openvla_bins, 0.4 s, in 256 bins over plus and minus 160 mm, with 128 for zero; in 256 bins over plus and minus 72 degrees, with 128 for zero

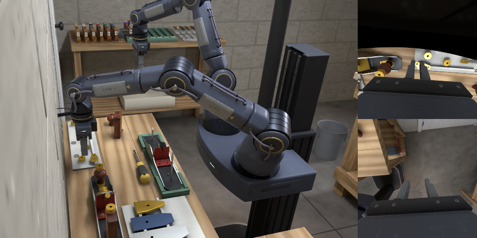R -183 -248 1683, -6 88 46, -30 -46 84, 40. L -317 105 1212, -6 88 47, -31 -46 83, 12. Base. Camera 1612, 6 -88 -47

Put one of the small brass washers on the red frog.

128 128 128 128 128 128 93 192 100 115 130 128 129 22 128 128 128
